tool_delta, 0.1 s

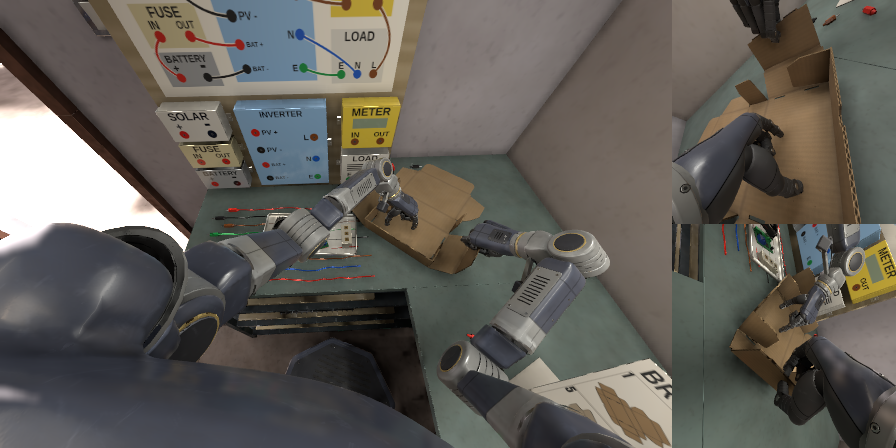R 397 571 309, 23 93 27, -77 0 64, 0, tips 17 35 107, 20 49 105, 6 45 63, -10 42 56, -22 42 51. L 224 648 442, -1 100 -5, -98 0 19, 50, tips 15 -4 125, 15 -94 126, 7 -44 73, -10 -41 64, -21 -40 58. Base. Head 20 55. Camera 665, 0 82 57, 100 0 0

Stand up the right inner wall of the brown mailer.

R498499500501500501500t504519486i503486491m500500500r499500501l501499501 L503504508500502500505t501504499i500499500m500500500r500500500l500500499 B500500500
